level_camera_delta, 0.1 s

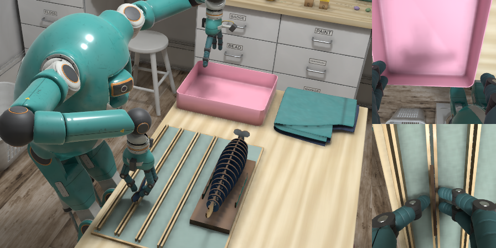R -95 1007 1134, 0 100 2, 95 1 -32, 11, tips 0 -14 146, 12 13 147, -12 14 146. L 128 873 1727, 1 100 0, -34 0 -94, 126, tips 0 75 145, 12 -74 147, -12 -74 147. Base. Camera 1062, 2 57 82, 100 -4 0

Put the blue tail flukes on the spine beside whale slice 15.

R500507500500500500491t500505500i500496500m500496500 L500500500 B500500500
